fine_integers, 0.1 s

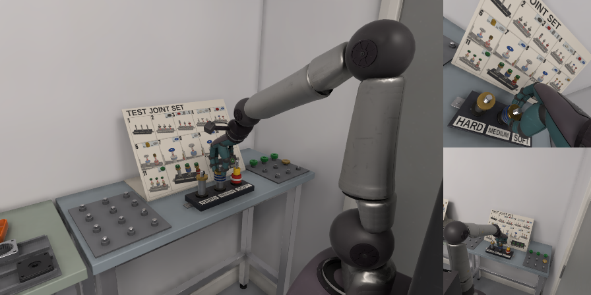R 506 -92 73, 0 0 -100, 94 -34 0, 29, tips 16 24 124, 24 67 125, 7 69 125, -10 43 56, -22 42 51. Base. Camera -28 547 428, 61 -73 -32, -76 -64 3
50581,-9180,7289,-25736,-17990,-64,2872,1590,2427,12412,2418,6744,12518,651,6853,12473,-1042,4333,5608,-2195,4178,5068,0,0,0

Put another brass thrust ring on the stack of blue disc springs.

50575,-9169,7309,-25739,-17982,-70,1406,1590,3027,12312,2318,6446,12418,652,6653,12373,-1064,4360,5600,-2140,4133,5129,-1,0,0
